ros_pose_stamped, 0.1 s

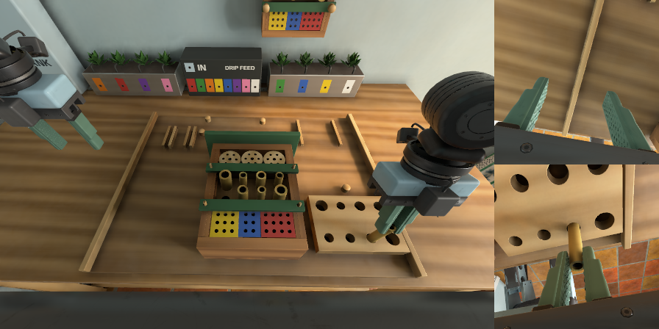R 321 -248 96, -29 0 -96, -1 -100 0, 15. L 455 319 165, 1 -1 -100, -1 -100 1, 61. Base. Head 0 53. Camera 198 0 436, 60 0 -80, 0 -100 0
right_pose: {position: {x: 0.3212, y: -0.2483, z: 0.0962}, orientation: {x: -0.989, y: 0.006, z: 0.146, w: 0.000}}
right_gripper: {position: 0.0146}
left_pose: {position: {x: 0.4551, y: 0.3189, z: 0.1650}, orientation: {x: 1.000, y: -0.006, z: 0.003, w: 0.004}}
left_gripper: {position: 0.0610}
base: {forward: 0.0000, left: 0.0000, turn_left: 0.000}
head: {pan: 0.000, tilt: 0.924}

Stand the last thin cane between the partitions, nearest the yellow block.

right_pose: {position: {x: 0.3219, y: -0.2473, z: 0.1276}, orientation: {x: -0.989, y: 0.007, z: 0.145, w: 0.001}}
right_gripper: {position: 0.0005}
base: {forward: -0.0002, left: -0.0001, turn_left: 0.000}
